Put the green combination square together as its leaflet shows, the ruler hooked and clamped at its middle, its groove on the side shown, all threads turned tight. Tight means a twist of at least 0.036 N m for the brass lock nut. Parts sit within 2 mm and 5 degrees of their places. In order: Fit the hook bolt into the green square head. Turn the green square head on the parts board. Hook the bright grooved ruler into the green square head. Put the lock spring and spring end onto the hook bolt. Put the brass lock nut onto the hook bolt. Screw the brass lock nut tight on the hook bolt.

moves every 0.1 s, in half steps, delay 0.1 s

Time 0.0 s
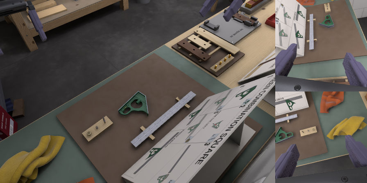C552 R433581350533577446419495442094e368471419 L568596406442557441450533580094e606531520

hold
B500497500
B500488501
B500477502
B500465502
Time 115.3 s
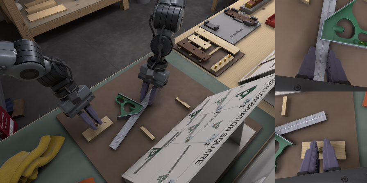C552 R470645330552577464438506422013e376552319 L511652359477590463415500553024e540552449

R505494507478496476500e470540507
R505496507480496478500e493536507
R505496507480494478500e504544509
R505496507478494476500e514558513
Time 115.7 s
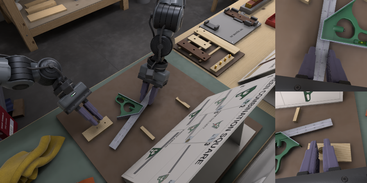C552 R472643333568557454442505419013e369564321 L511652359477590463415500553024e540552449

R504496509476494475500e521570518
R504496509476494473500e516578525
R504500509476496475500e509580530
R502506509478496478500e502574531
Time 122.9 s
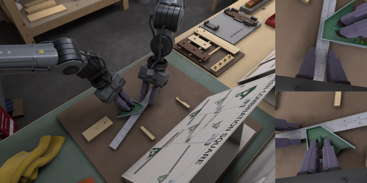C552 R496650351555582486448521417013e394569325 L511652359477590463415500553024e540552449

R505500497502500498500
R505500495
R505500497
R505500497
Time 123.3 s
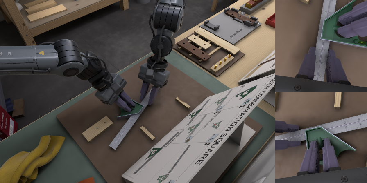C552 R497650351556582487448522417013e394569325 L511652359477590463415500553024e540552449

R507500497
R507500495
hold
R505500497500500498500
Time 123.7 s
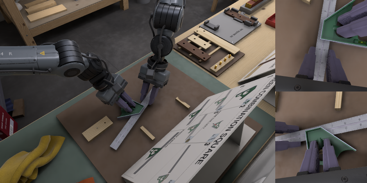C552 R497650351556582488449522417013e394569325 L511652359477590463415500553024e540552449

R503500496507500493500
R503500496514502488500
R501500496519502487500
R501500496519500487500
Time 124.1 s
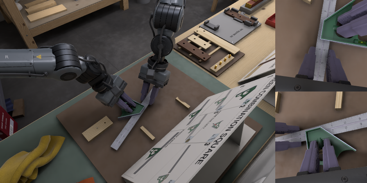C552 R497650350559580492450529419013e391570325 L511652359477590463415500552024e540552449

R501500496516500489500
R501502496512502490500
R498502498509502496500
R496504499
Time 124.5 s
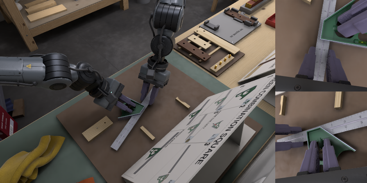C552 R497650350565576501453542422013e384572324 L511652359477590463415500552025e540552449

R493504503
R491504504
hold
hold
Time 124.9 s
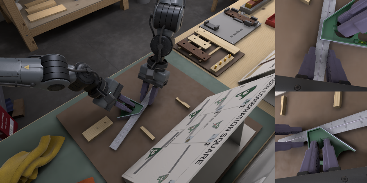C552 R497650351565576501452542423013e383573324 L511652359477590463415499553024e540552449

hold
L503500505
L505500507
L507500505
L508500501
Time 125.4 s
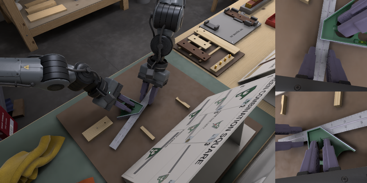C552 R497650351565576502453543423013e383573324 L511652359476590463415499553024e540552449

L508500501
L508500501
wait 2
R496502499
R498502502
L510500502
L510500500
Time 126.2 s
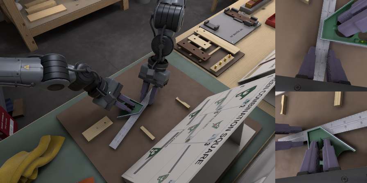C552 R497650351565576501452543423013e384573324 L511652359476590464416499554024e540552449

hold
hold
hold
R498502500500500502500 L504500499
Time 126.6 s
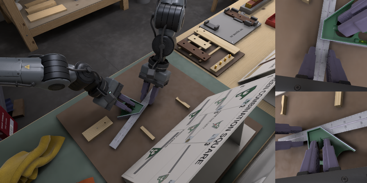C552 R497650351565576501452543423013e384573324 L511652359475590464416499554024e540552449

R500502498497500504500 L502500500
R500502498495500503500
hold
R498502500498500502500 L502500502
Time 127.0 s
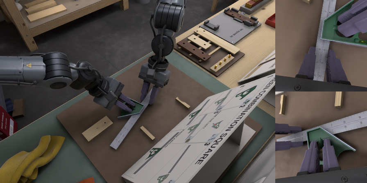C552 R497650351564577499452540422013e385572324 L511652359476590463416500554024e540552449

R498502500500500502500 L503500505
L503500505
hold
hold
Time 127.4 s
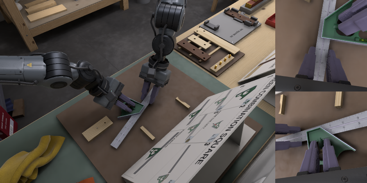C552 R497650351564577499452539422013e385572324 L512652360476590463416500554024e540552450

L500500500500500500511
hold
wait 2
R498500500500500502510
R498500500500500502504
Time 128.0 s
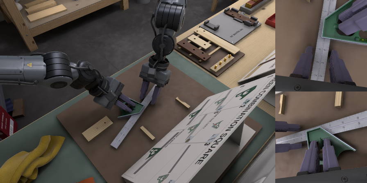C552 R497650351564577499452539422013e385572324 L512652360476590463416500553035e540552450

R500500500
hold
hold
R500502500
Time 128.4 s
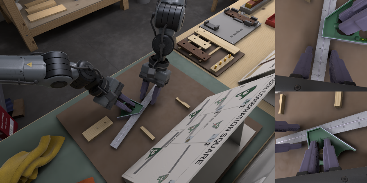C552 R497650351563577499452538421017e385572324 L512652360476590463416500554035e540552450

hold
R500502500498500502500e509490498
R500502500495500503500e514490499
R500502500493500505500e514496501
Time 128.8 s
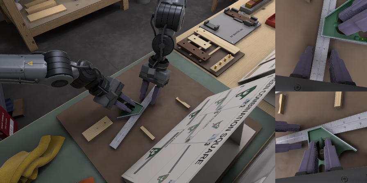C552 R497650351563578497451536421017e387571324 L512652360476590463416500554035e540552450

R500500500493500505500
R498498502
R496494501 L500500500
R494490501
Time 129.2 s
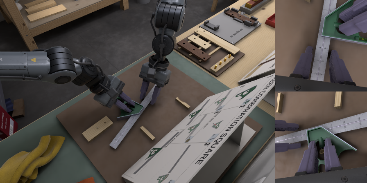C552 R496650351561579495451533419017e388570324 L512652360476590463416500554035e540552450

R492488501
R492484501
R492480501
R489480496
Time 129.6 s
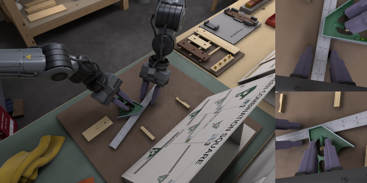C552 R494646351561579495451533420017e386568323 L512652360476590463416500554035e541552450

R487484495
R491490496
hold
hold
